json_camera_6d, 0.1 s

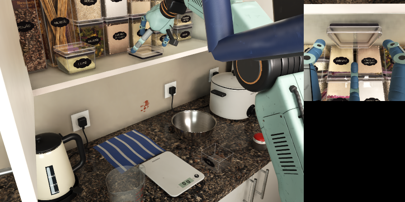R -23 -224 936, -47 33 82, -88 -21 -42, 99, tips 0 -78 147, 66 38 147, -15 9 146. Camera 719, -2 -90 -43
{"arm": {"position": [-0.023, -0.224, 0.936], "rotation": [-0.035, 0.921, -0.387, -0.882, -0.211, -0.422], "gripper": 0.099, "thumb": [0.000, -0.078, 0.147], "index": [0.066, 0.038, 0.147], "middle": [-0.015, 0.009, 0.146]}}

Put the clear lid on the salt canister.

{"arm": {"position": [-0.032, -0.216, 0.952], "rotation": [-0.039, 0.922, -0.384, -0.882, -0.212, -0.420], "gripper": 0.098, "thumb": [0.000, -0.078, 0.147], "index": [0.066, 0.038, 0.147], "middle": [-0.015, 0.008, 0.146]}}
